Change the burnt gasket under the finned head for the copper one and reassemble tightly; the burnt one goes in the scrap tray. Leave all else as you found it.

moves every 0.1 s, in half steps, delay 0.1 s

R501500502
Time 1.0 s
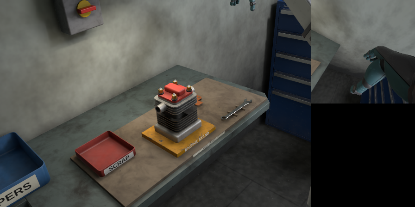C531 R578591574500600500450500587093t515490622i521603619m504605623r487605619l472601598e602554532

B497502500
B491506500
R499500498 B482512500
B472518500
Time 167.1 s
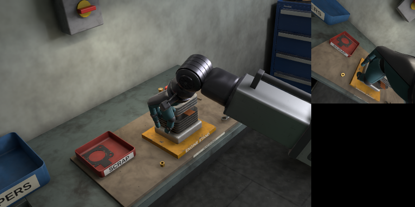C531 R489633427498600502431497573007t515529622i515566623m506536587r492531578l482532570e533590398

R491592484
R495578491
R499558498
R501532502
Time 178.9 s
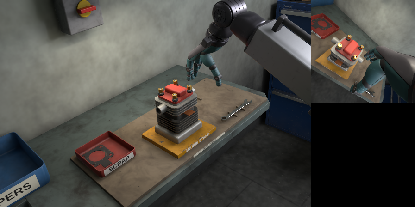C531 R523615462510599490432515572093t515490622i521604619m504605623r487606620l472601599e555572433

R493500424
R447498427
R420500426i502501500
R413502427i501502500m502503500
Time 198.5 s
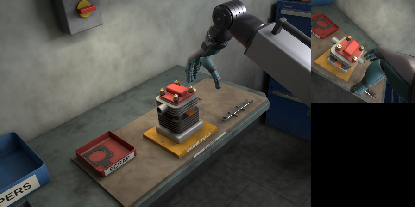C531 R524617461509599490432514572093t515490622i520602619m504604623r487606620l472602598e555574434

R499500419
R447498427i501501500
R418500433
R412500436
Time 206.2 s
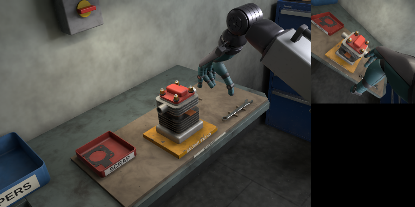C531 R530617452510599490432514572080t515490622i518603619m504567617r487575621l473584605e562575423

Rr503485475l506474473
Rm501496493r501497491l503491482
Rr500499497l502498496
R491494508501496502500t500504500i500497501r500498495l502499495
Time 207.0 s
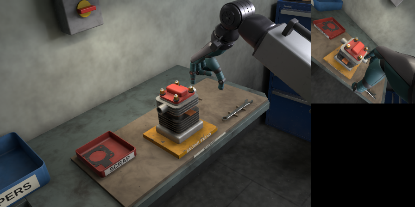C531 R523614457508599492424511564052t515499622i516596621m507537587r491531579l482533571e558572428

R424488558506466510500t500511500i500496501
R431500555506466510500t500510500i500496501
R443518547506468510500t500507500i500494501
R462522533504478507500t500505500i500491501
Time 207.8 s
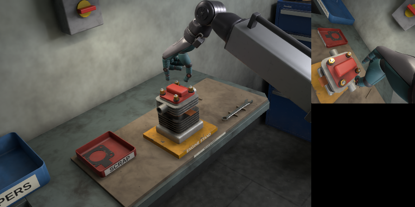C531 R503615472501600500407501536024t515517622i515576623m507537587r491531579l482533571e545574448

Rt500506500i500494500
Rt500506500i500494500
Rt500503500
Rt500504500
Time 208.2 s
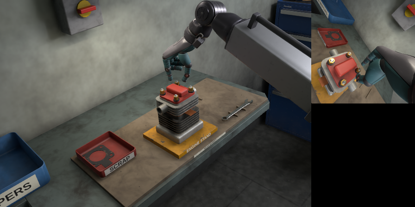C531 R503615472501600500407501536014t515524622i515568623m507537587r491531579l482533571e545574448

Rt500502500i500497500r500500499
R501504502t501507498i501493499m500499497r500499497l501499498
R501512502t500502500i500501500m500500499r500500499l501500500
R501516502l500500501
R501514502
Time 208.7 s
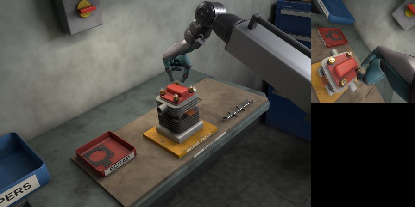C531 R503616472501600500407501536006t516529621i516563622m507536586r491531577l482532569e545575448

R501510502
R501506502
hold
Rt500502500
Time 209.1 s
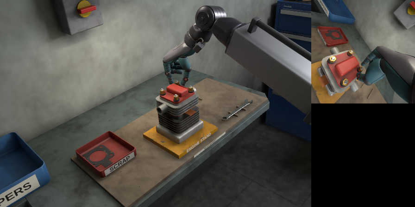C531 R503619472501600500407501536010t515528622i515568623m507537586r491532578l481532571e545577448

Rt500506500i500497500
hold
Rt499505500i500497500
Rt500505500i501496500
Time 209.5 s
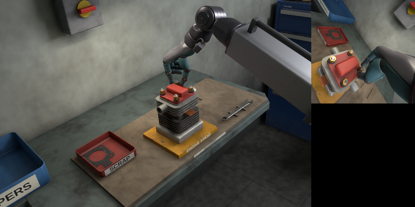C531 R503619472501600500407501536003t515533622i515565623m507537586r491532578l481532571e545577448

Rt500504500i501495499
Rt500504500i501495499
Rt500499499
Rt500505498m500499500l501500500
Rt501511495i501492498m500498496r500499496l501500497
R501500502498504501500t502516494i502487497l502499496
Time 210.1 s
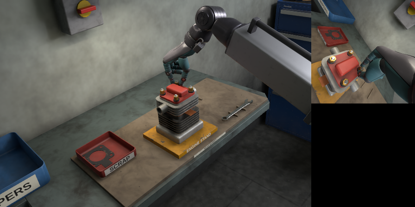C531 R503619472501600500407501536000t515535622i516561622m507536586r491532578l481532571e545577448

R501500502498526501500m500498496r500499496
R501498502500550500500m500498496r500499496l502500496
R501498502500560500500m500498496r500499496l502500496
R501500502500562500500m500499496r500499496
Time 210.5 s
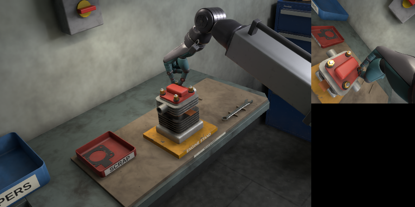C531 R503619472500600499415501553000t515537621i517560622m507534582r492530574l483531566e544577443

R501498502502564499500m500499496r500499496l501499496
R501498502502564499500t505514495m500499496r500499496l500499496
R503498503501564502500t507514495m500499496r500499496
R503498503501558502500t506511496i500492498
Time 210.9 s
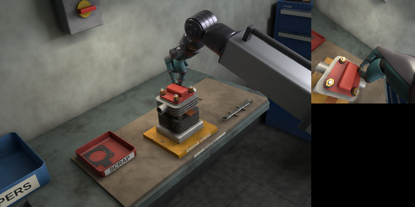C531 R503619472500600499449501586000t511537621i517559622m507533577r492529570l483530561e537577434

R501500502502536499500t503504499i500497500m500500501r500500501l500500501
Rt501500500i500501500r500501502l500500502
R503498500500502500500t501500500
R500500500t501500499i500501500
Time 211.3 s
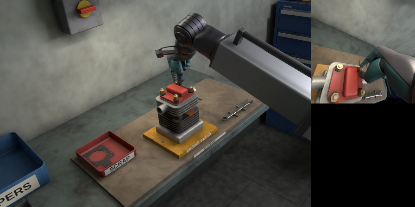C531 R503619472500600500474500597000t510536622i517560622m507532576r492529569l483530560e532578431

Rt501499500
Rt501497499i500502500
Rt502493500i499506501m500501504r500500502l500501502
Rt503492500i498508501m500502507r500501503l500501505
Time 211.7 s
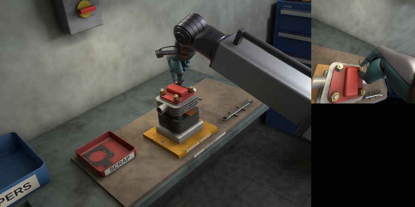C531 R503619472500600500474500597000t511534621i517562622m507532577r492529570l483530561e532578431

Rt503495501i498505501m500503508r500500504l500501504
Rt503497501i499501500r500501503
Rt503497501m500502503r499501503l500500502
Rt504497501m500501502r499501503l499501506
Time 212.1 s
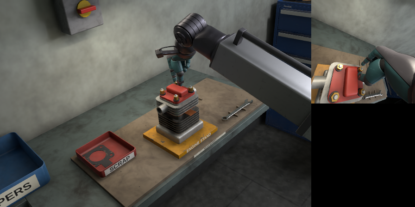C531 R503619472500600500474500597008t513529621i515568623m507535585r492530575l483531565e532578431

hold
Rt504497501l500501502
Rt504497501l500501502
R500500500
R500496500
R499482493500490500500t505496501
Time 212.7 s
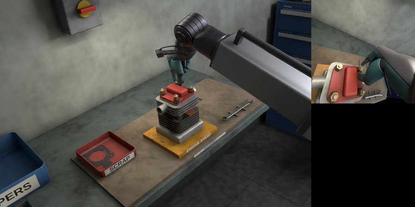C531 R503619472500600500474500597009t514528622i515568623m507536586r491531578l482532570e532577431

R498468486500476500500
R498470470500462500500
R496480459500450500500
R496490453500444500500t499500500
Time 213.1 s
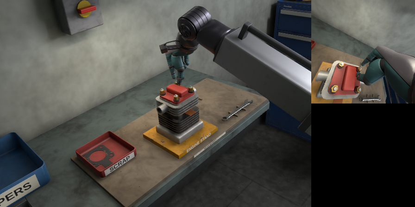C531 R503614469500600500459500591011t518526622i515568623m507536586r491531578l481532570e535573430

R498496452497444500500t497502499
R498500452497444500500
R498502454498444501500
R497510457498444501500t499501500
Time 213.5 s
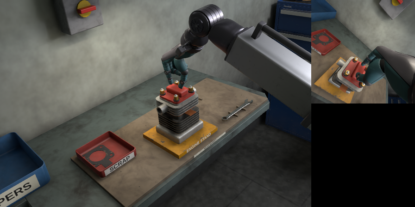C531 R502613459501600500429501570011t516526622i515568623m507536586r491531578l481532570e541573427

R498518462498446501500
R499522477498466501500
R500520494
R503518503
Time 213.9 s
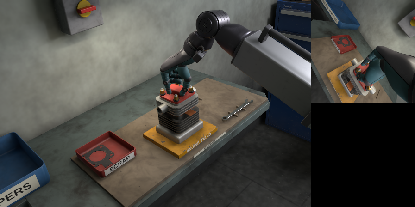C531 R501615450500600500407500538010t515527622i515568623m507536586r491531578l481532570e545576427

R503514503499500498500t500501500i500497500
R501508502t500505500i501494499
hold
Rt499505500
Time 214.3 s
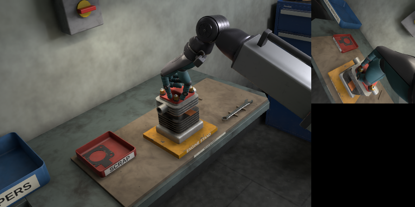C531 R501619450501600500407501536008t515528622i515567623m507536586r491531578l481532570e545578427

R503500503t500504500i500501500
Rt500504500i499503501
Rt500504500
Rt500499500
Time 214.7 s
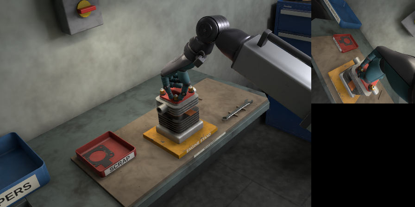C531 R501619450501600500407501536001t515534622i516564622m507536586r491531578l481532570e545578427

Ri500498500
Ri501496499
Ri501495499
Ri500498500
Rt500501500i499506501
Rt501505498i500502500m500500499r500500499l501500500
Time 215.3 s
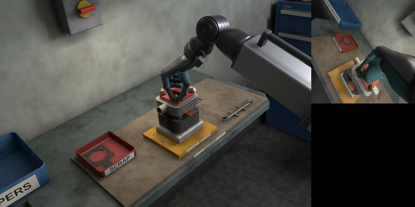C531 R501619450501600500407501536001t515533622i516561622m507536586r491531578l481532570e545578427

Rt501510497i501496499m500498496r501499496l502499496
Rt501511497i501493499
Rt501511497i501493499m500498496r500499496l502499496
Rt501512496i501493498m500498496r500499496l501499496
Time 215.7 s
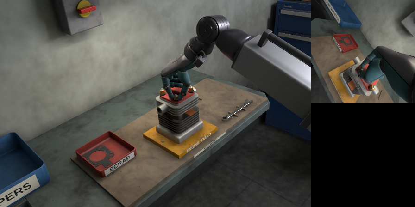C531 R501619449501600500407501536000t515536621i516562622m507535583r492530576l483531567e545578427

R500500503500504500500t501513496i501491498m500498496r500499496l501499496
R500500503500526500500t501514495i501490498m500499496r500499496l501499496
R500500503500550500500t501515494i501490497m500499496r500499496l501500496
R500500503501562502500t501517494i502487497m500499496r500499496
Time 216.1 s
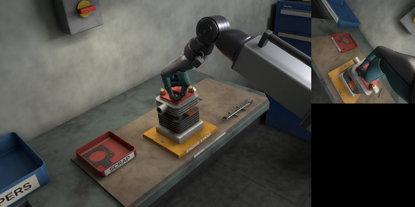C531 R501619449501600499410501543000t516537622i516561622m507532579r492529572l483530562e544578426

R501498504501564502500i502488497m500499496r500499496l500500498
R501500504500562500500t501517494i502487497m500499496r500499496l500500498
R502500506500562500500r500500496
R504500505502564499500m500500497l500501499
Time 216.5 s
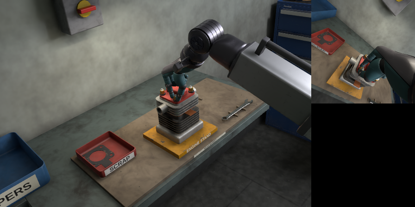C531 R501619449500600499439500579000t515538622i517559622m507532574r492528568l483530559e539578416

R504500505502560499500t502513495i500491497
R504500505500538500500t501505498i500497499m500500501r500500501
R505500503t500499500i500501500l500499501
hold
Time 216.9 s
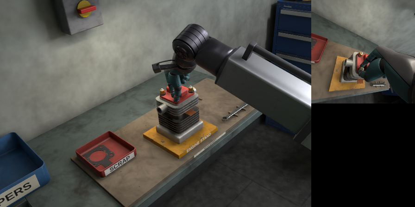C531 R500619449499600500472500596000t514537622i517559622m507532572r492528566l483531557e531578411

hold
Rt500500499i500501500
Rt500498499i500502500
Rt500493500i499506501m500501504r500500503l500500502
Rt499491500i498507501m500503508l500501507
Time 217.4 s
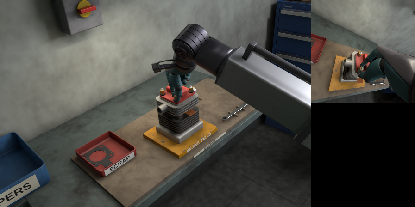C531 R501619450500600500475500597000t515535622i517562622m507531574r492528567l483530558e531578411

Rt500494500i498505500r499503506
Ri499501500m500501504r499501504l500501506
Rm500501503r500501503
Rm500501503r500501503l500501502
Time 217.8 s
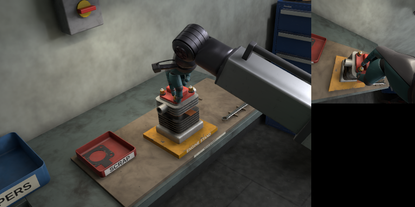C531 R501619450500600500474500597009t515527622i515568623m507534581r492530573l483531565e531578411

Rm500501503r500501503l500501502
Rm500502504l500501502
Rr500501502l500501504
hold
R500496503
R500484503500494500500
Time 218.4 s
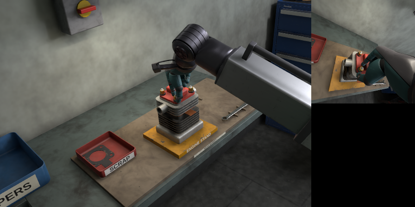C531 R501619449500600500474500597010t515527622i515568623m507536586r492531577l482532569e531578411

R498472504500486500500
R494472511500472500500
R489478518500460500500
R486486523500454500500
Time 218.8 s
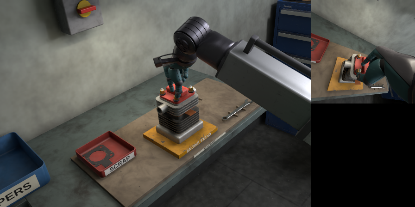C531 R500614450500600500464500593010t515527622i515568623m507536587r492532578l482532570e532574413

R481492524500452500500
R480498525500452500500
R480500525498452501500
R483502526498454501500
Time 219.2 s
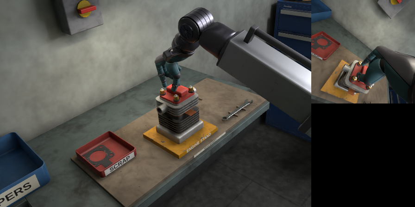C531 R496612455501600500434500575010t515527622i515568623m507536587r492532578l482532570e534572422

R484504524498454501500
R484510522500452500500
R487516519500456500500
R494520511498472501500
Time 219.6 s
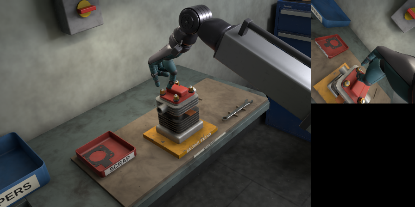C531 R492614459501600500412501547010t515527622i515568623m507536587r492532578l482532570e535573434

R500520506
R503516503
R501514502t500501500i500498500
Rt499504500i500495499
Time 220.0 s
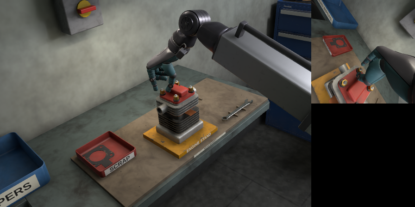C531 R491618461500600500407501536010t516527622i515568623m507536587r492532578l482532570e535576439

R503504503t499504500
R503500503t499504500
Rt500504500i500501500
Rt500504500
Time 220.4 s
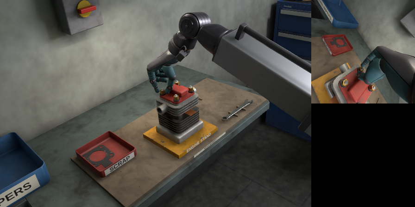C531 R491619461500600499407501536003t515532622i516563622m507536587r492532578l482532570e535577438

Rt500504500i500502500
Rt500499500
Ri500502501
Rt500504499m500500499
Rt501510497i501496499m500499497r500499496l501500498
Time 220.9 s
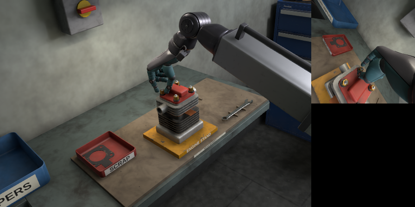C531 R491619461500600499407501536002t515533622i516565622m507536587r492532578l482532570e535577438

Rt501516494i501488497m500498496l501499496
Rt501515494i501488497m500498496r500499496
Rm500498496r500499496l501499496
R500500503500504500500i501494499m500498496r500499496l501500496
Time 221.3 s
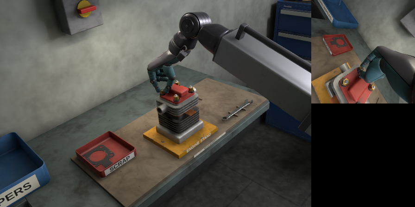C531 R491619461500600499407501536000t515536621i516561621m507535584r492531575l483531567e535577438

R500500503500526500500m500499496r500499496l501500496
R500498503500550500500t502513495m500499496r500499496l501500496
R498500501501562502500m500499496r500499496l501500496
R500500503501564502500i501493498m500499496r500499496
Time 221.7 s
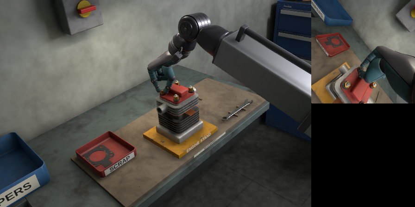C531 R491619461501600499412501548000t514537621i516561622m507533579r492530571l483531562e534577434

R500500503500564500500t504513495m500499496r500499496l500500497
R498500504502564499500m500499496r500500496
R500498503502564499500m500500496r500500496
R501498504500560500500t504510497i500495499m500500498r500500498
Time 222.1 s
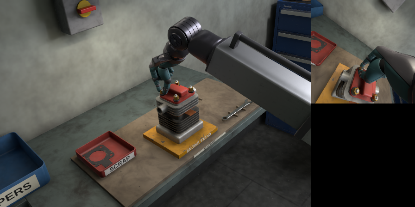C531 R491619460500600499448500585000t513537621i517560622m507532574r492528566l483531557e527578425

R504500507500538500500t499502499i500498499m500500501r500500501
R504500505502516499500t498498500i500501500m500500502l500500501
Rm500500502
R503500503t498499500i500501500
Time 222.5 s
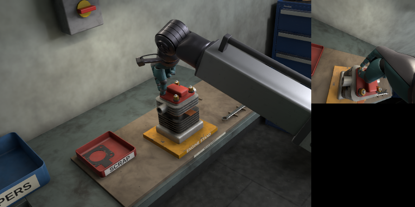C531 R490619461499600500474500596000t515537621i517561622m507532572r492528566l483531557e521577422

Rt498499500i500501500
Rt499499500i500502500
Ri500501500
Rt499499499i500499500
hold
Ri500498500
Rt501496501i499503501m500501503r500500503l500500502
Rt501494501i499504501m500500505r500501506l500501504
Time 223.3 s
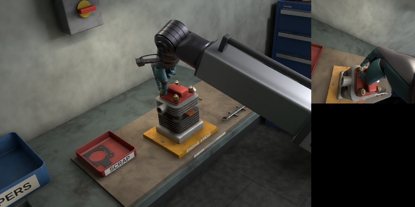C531 R491619461500600500475500597000t513533621i517562622m507532574r492529567l483531557e521577422

Rt501493501i499504501m500500505r499501506l499501505
Rt501495500i499503500m500500505r499502506l499501507
Rt501497500i499503500m500501503r499502505l499501506
Rm500501503r500501504l500501506
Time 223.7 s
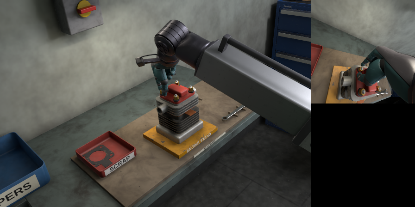C531 R491619461500600500475500597008t514527622i516567623m507532579r492530573l482532563e521577421

Ri500502500m500501503r500501503l500500505
Rm500501503l500500504
Rm499501503l500500502
Rm499503504
hold
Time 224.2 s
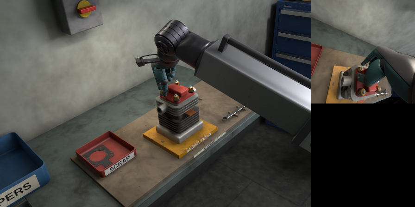C531 R491619461500600500475500597011t514525621i515569623m507534584r491531578l482532570e521577421

Rm500502501l500500501
Rm500501501
R501496502500498500500
R507482502500488500500
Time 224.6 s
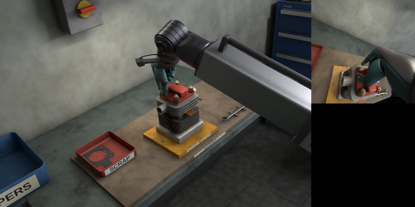C531 R491619461500600500474500597013t514525621i515569623m506536587r491531578l482532570e521577421

R515468503500476500500
R531470502498460501500
R544482502498450501500
R552492502500446500500
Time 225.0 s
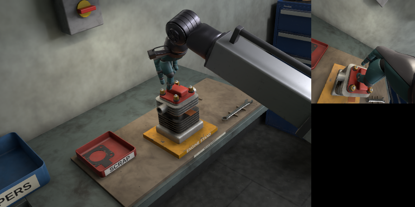C531 R495613461500600500454500589013t514525621i515569623m506536587r491531578l482532570e527573423

R552496502500444500500
R552500502500444500500
R551504504500444500500
R548510503499444498500
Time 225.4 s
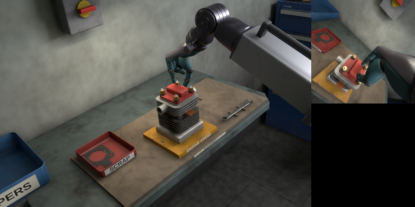C531 R506613461500600501422500562013t514525621i515569623m506536587r491531578l482532570e544573429

R544516505497448500500t501501501i500498500
R527512503498468501500t501501500i500496499
R510506502t501507499i501491499m500499498r500499498l501500499
R501508502499498498500t500501500i500499500m500500499r500500499l501500500
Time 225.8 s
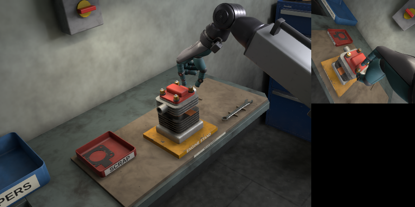C531 R513615461500600500407500536010t515526622i515566623m506536587r491531578l482532570e555575437

R501516502t500505499i500497500l501500500
R501518502t499498501i499504501m500500501l500501501
R500514503t500500501i500499500m500500501
R500508503t500503501i501496500
